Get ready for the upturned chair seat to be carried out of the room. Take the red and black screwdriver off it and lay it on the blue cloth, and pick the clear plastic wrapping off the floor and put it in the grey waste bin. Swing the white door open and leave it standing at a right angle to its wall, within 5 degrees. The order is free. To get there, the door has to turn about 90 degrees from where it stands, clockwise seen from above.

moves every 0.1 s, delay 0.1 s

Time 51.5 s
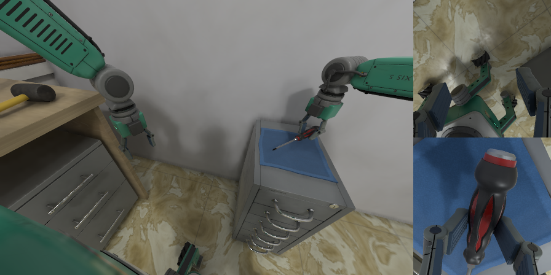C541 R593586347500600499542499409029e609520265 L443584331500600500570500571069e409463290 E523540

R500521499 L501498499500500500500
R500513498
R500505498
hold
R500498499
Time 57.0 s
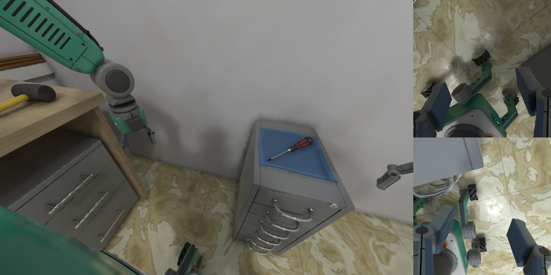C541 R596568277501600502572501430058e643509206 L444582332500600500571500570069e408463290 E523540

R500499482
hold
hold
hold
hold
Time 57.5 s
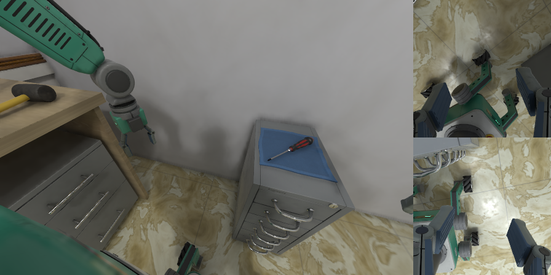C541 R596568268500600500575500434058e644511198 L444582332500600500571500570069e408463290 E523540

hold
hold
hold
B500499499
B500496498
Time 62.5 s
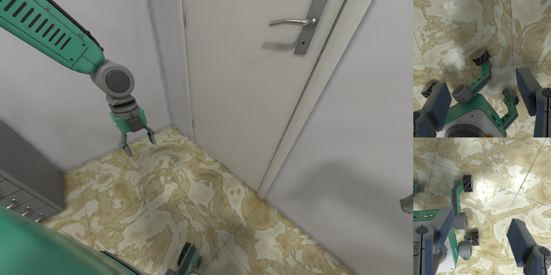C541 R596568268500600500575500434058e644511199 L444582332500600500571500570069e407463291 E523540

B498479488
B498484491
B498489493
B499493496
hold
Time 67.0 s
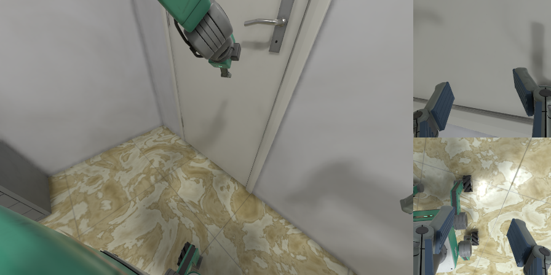C541 R596568268500600500575500434058e644511199 L522526380537537585513407535064e448461285 E523540

L525454512516494489500
L524455510516495490500
L519462507513496492500
L513472504510497494500e511506505
L506484502506498496500
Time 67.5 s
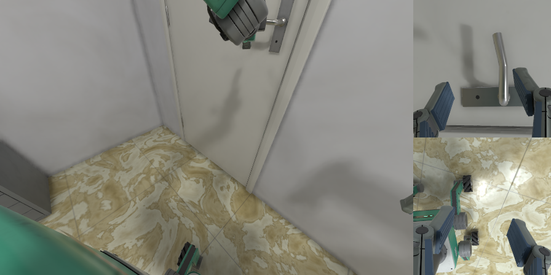C541 R596568268500600500575500434058e644511199 L533507385534512593496401514064e455464286 E523540

L501493501
hold
hold
hold
hold
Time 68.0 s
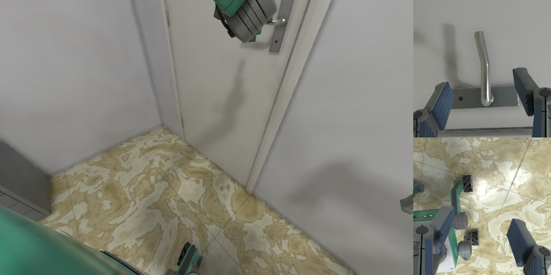C541 R596568268500600500575500434058e644511199 L535503386532506594492401509064e456464287 E523540

hold
L496499500
hold
hold
hold
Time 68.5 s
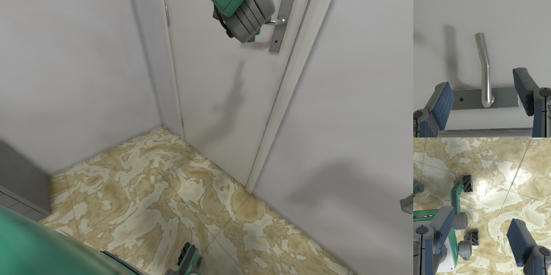C541 R596568268500600500575500434058e644511199 L534503386532506594492401509064e456464287 E523540

L502499509
L506499521
L510500533
L512500538
L510499535
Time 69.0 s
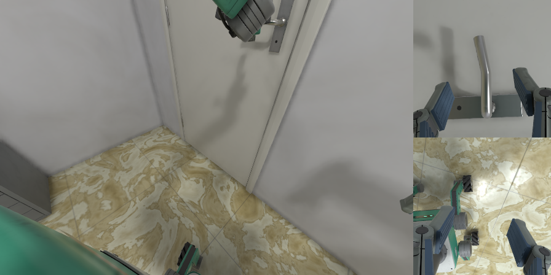C541 R596568268500600500575500434058e644511199 L537503394532506594492401509064e459468292 E523540

L508499528
L505498519
L503498512
L501498506
hold
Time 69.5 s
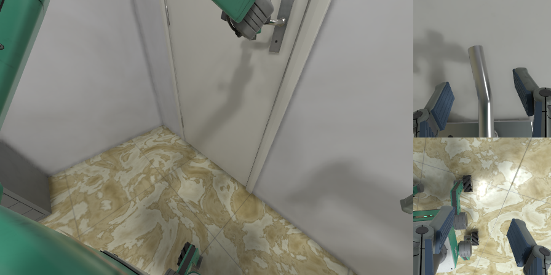C541 R596568268500600500575500434058e644511199 L542504407532506594492401509064e464476300 E523540

L498498499
L498499499500500499460
L498498499500500499460
L498498499500500500460
L498498499
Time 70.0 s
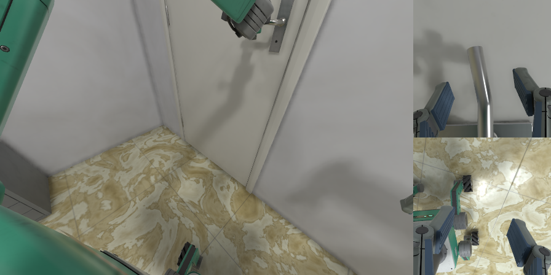C541 R596568268500600500575500434058e644511199 L542504407532506594491401509064e464476301 E523540

L498499500500500500460
L499499500500500500475
hold
hold
hold
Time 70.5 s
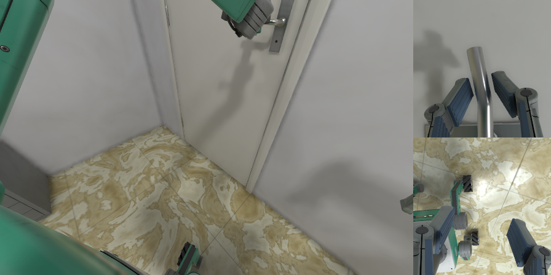C541 R596568268500600500575500434058e644511199 L542504408532506594492401509023e464476301 E523540

hold
hold
hold
L498501499497500496500
L498504499493500492500
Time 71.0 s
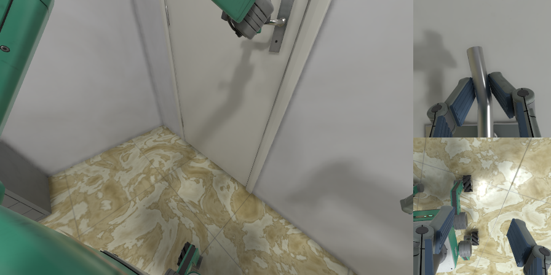C541 R596568268500600500575500434058e644511199 L542504408532506594492401509017e464476301 E523540

L498509498489500489500
L499514499487501487500
L501516498485501486500
L501516497484500485500
L502516496484500486500
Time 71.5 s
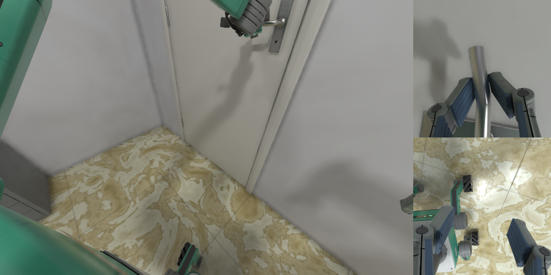C541 R596568268500600500575500434058e644511199 L542507407535516592475407525017e460476304 E523540

L503515496485500486500
L504514495485501486500
L505514494485501486500
L505512494487501489500
L504510494490501492500
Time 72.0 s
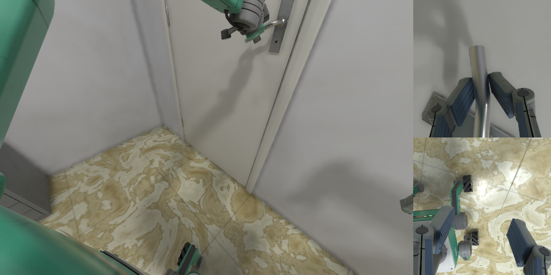C541 R596568268500600500575500434058e644511199 L544513406540530586453426548017e455478309 E523540

L502508495494501495500
L500506495
L496505492498502499500e497497498
L491505489498503500500
L485504485500504501500
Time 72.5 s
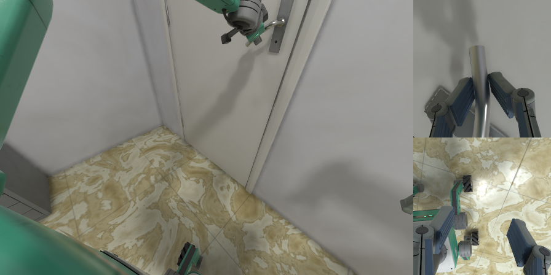C541 R596568268500600500575500434058e644511198 L543514404543533584450431552017e454477309 E523540

L480502483502505503500
L475499482506505507500
L471496483509506510500
L468495483512506511500
L466494483513507511500
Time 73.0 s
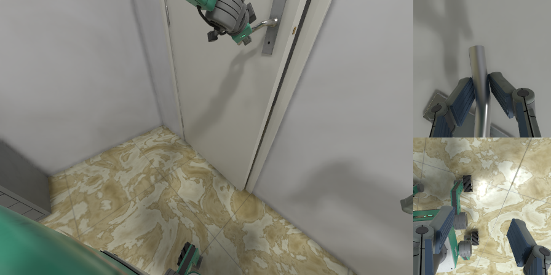C541 R596568268500600500575500434058e644511199 L530512397547528584462421548017e437469304 E523540

L463493482514507511500
L461493482514507511500
L458494481513508510500
L456494481512508508500
L454495481511508507500
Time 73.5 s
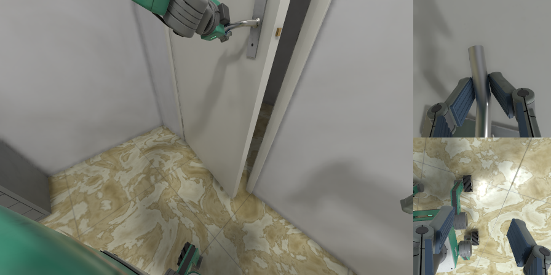C541 R596568268500600500575500434058e644511199 L511507388555515582482406529017e410469301 E523540

L451495482510509506500
L449496483508509505500
L449497485506509503500
L455499488504507502500e442534491
L462500491503506501500e444549501
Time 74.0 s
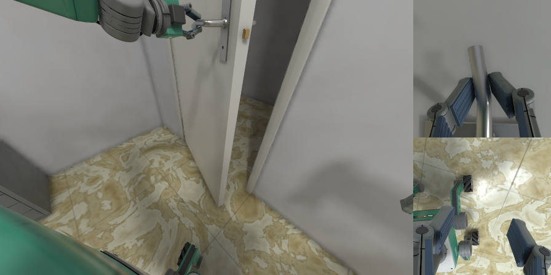C541 R596568268500600500575500434058e644511199 L489504380565508575493402517017e383477296 E523540

L466500494503506501500e446564509
L467500495502506500500e450572510
L466500495502506500500e459572507
L465500496502506500500e467569503
L464500496501506500500e474568501
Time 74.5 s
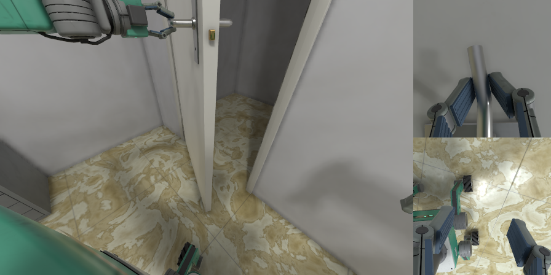C541 R596568268500600500575500434058e644511199 L470504375574506567497401512017e355513297 E523540

L462500497501506499500e481564499
L460500498500506499500e485558495
L456500499500507499500
Re500500501 L451500500500508500500e492547490
L448500501501508499500e493536487
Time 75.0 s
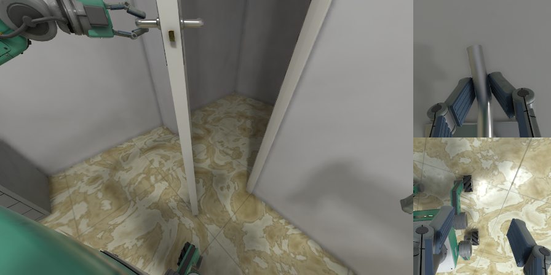C541 R596568268500600500575500434058e644511199 L452504373581506559498401512017e348538296 E523540

L447500503501508499500e494523486
L448500504500508500500e496515489
L448500506500509500500e497507492
L448500508500509500500e498499496
L448500510500508500500
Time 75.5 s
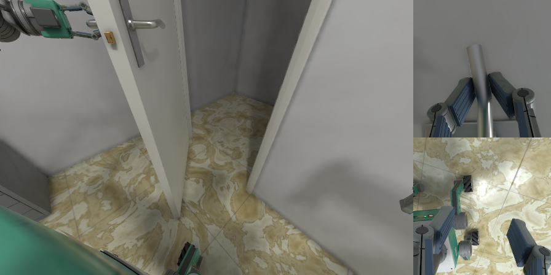C541 R596568268500600500575500434058e645512199 L422504374590505542500401512017e345551289 E523540

L449500512500508500500
L450500513500508500500
L458500513500506500500
L469500511500504500500
L485500507500502500500
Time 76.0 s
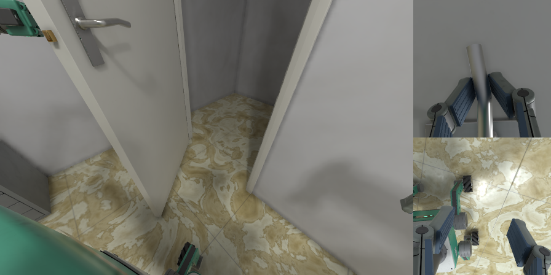C541 R596568269500600500575500434058e645511199 L398504379596505529502401512017e346545292 E523540

L497500504500501500500
hold
hold
hold
B499502499
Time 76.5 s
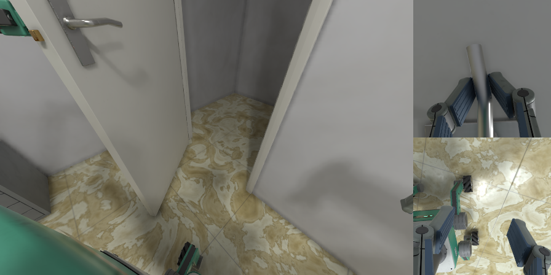C541 R597568269500600500575500434058e645511199 L395504380596505527502401512017e347544293 E523540

B496506497
B493512494
B489517491
B486523488
B482528486
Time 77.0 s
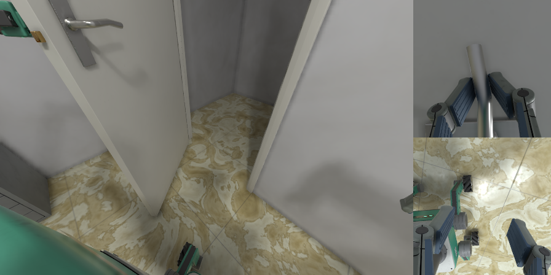C541 R596568269500600500575500434058e642511198 L395504380596505527502401512017e344544294 E523540

B480533484
B477536481
B474541478
B471545476
B469549475
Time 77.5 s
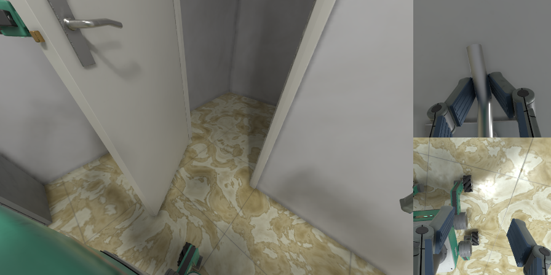C541 R596568269500600500575500434058e644511199 L395504380596505527502401512017e346544293 E523540

B467553473
B465556471
B464559469
B462561469
B461564468
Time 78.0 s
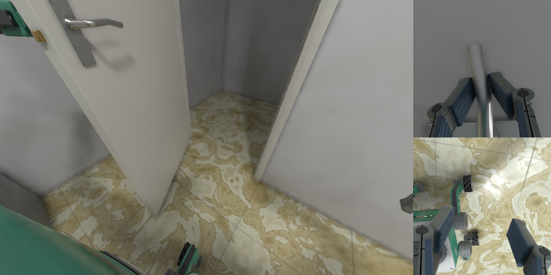C541 R596568269500600500575500434058e644511199 L395504380596505527502401512017e346544293 E523540

B460565467
B460566466
B459566465
B459567465
L498500499 B459566466
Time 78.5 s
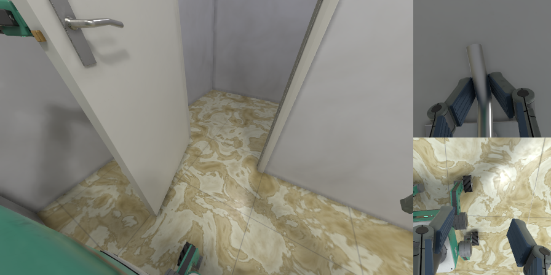C541 R596568268500600500575500434058e644511199 L395504380596505527502401512017e346544293 E523540

B459566467
B460565467
B461563467
B462561468
B463559470
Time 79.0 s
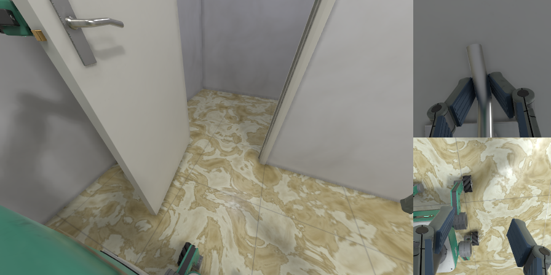C541 R596568268500600500575500434058e641511196 L395504381596505528502401512017e344544294 E523540

B465556472
B468552473
B470549475
B472545476
B474541479
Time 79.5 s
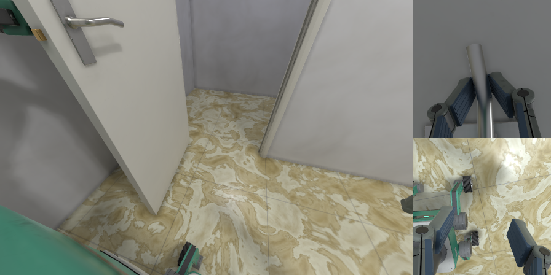C541 R596568268500600500575500434058e645511198 L396504381596505528501401512017e346544292 E523540

B477536481
B479532484
B483527486
B486522489
B490516491
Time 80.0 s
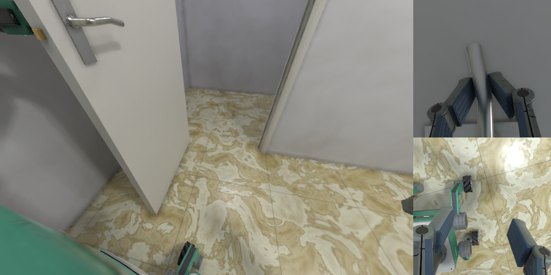C541 R597568268500600500575500434058e645511197 L396504381596505528501401512017e347544292 E523540

B492511494
B496506497
hold
hold
hold
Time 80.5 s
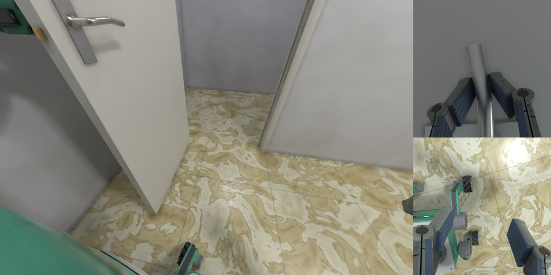C541 R597568268500600500575500434058e645512197 L396504381596505529501401512017e347544292 E523540

hold
hold
L499498497500500500500
hold
hold
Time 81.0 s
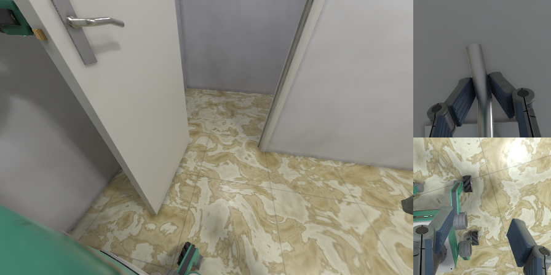C541 R596568268500600500575500434058e645511198 L396504381596505529501401512017e346544293 E523540

hold
hold
L500498498500500500500
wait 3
L500498498500500500540
L500498498500500500540
L500498498500500500540
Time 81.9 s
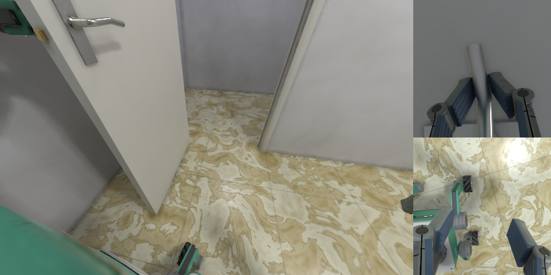C541 R597568268500600500575500434058e645511198 L396504382596505529501401512019e347543293 E523540

L501498499500500500540
L501498499
hold
L497498497
L488498494
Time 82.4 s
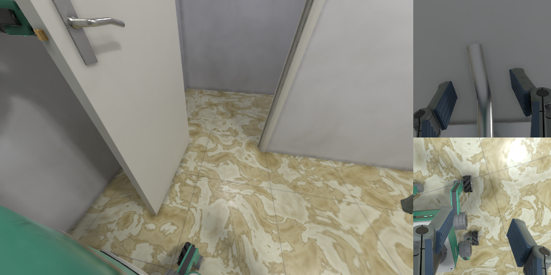C541 R597568268500600500575500434058e645511198 L396504382596505529501401512059e347543293 E523540

L477497488
L467496477500498500500
L464496466500495500500
L469497456500492500500e493534476
L477498453500491500500e494534474
